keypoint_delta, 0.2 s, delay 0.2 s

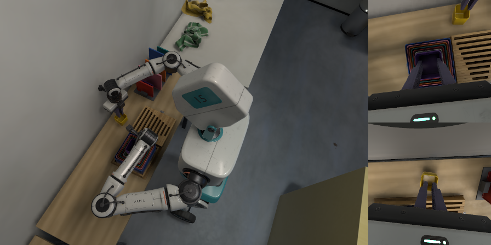R -234 1228 621, 0 100 0, 58 0 82, 13. L -130 1181 407, -31 94 14, 41 0 91, 42. Base. Camera 2172, 9 90 43, 99 -10 0

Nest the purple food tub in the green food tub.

R500500500 L500547500503500507497500494
